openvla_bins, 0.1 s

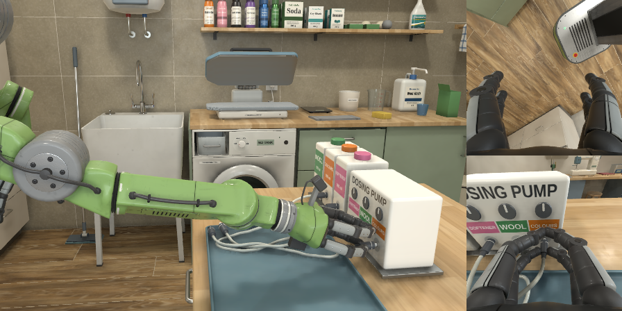R 245 153 747, 95 26 18, 12 26 -96, 0, tips 19 -3 147, 18 6 148, -18 11 145, -18 -13 146. L -496 122 956, 0 97 25, -58 20 -79, 126, tips 18 74 147, 18 -74 147, -18 -74 147, -18 74 147. Base. Camera 400, 1 -97 -26

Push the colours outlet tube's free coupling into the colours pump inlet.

128 128 128 128 128 128 0 128 128 128 128 128 128 128 128 128 128 128 128 128 128 128 128 128 128 255 128 128 128 128 128 128 128 128 128 128 128 128 128 128 128
